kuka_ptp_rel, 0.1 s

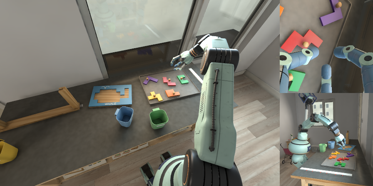R joints 45 56 49 42 75 -46, 554 -372 174, 38 42 -83, 92 -28 28, 30, tips 0 -23 147, 20 11 146, -20 11 147. Torso joints 250. Base. Camera 40 177 731, 56 -27 -78, -44 -90 0

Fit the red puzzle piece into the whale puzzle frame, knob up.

PTP_REL {A1 0.02, A2 -0.14, A3 -0.02, A4 0.23, A5 0.01, A6 -0.09}
SET_torso({t1 -8.8})
